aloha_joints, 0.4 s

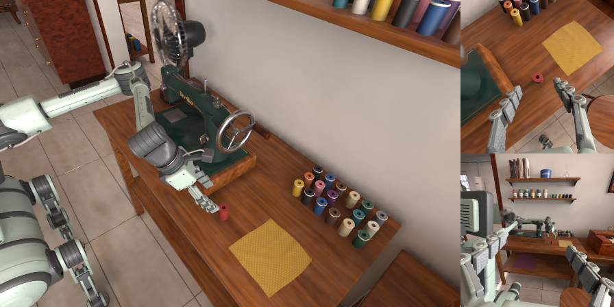R joints 66 39 -9 105 -48 80 -7, 422 -106 428, -12 99 -7, 97 10 -20, 116. L joints -34 100 44 105 -110 94 83, 505 559 115, 23 45 -87, 90 -44 1, 69. Torso joints 231. Camera 848 309 682, -53 48 -70, 64 77 5
[-0.595, 1.738, 0.771, 1.840, -1.916, 1.639, 1.453, 0.60, 1.151, 0.678, -0.157, 1.834, -0.835, 1.390, -0.127, 1.00, 0.231]

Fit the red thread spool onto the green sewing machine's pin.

[-0.655, 1.737, 0.716, 1.788, -1.950, 1.523, 1.450, 0.48, 1.151, 0.678, -0.157, 1.834, -0.835, 1.390, -0.127, 1.00, 0.231]
